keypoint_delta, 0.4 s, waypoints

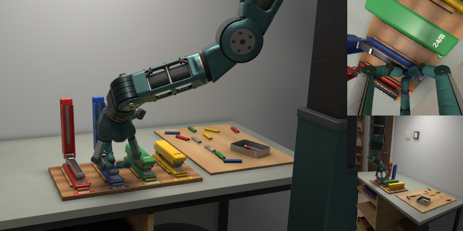R -140 426 1117, -8 98 18, 38 20 -90, 14, tips 0 -14 136, 14 8 137, -14 8 137. Base. Camera 473, 1 25 97, 100 -3 0

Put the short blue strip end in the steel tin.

R500496502501501496497499504t500499499i498499499m502499499 B500500501
